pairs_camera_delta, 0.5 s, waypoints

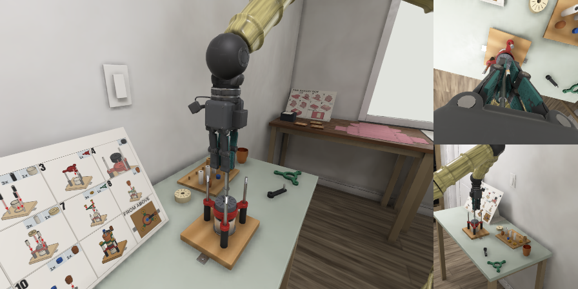R 14 41 477, -3 94 35, 55 -27 79, 10. Base. Camera 423, 3 -94 -35

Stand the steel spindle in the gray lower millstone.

position x=+0 y=+12 z=+4 grip=-4 | base forward=+0 left=+0 turn_left=+0.0
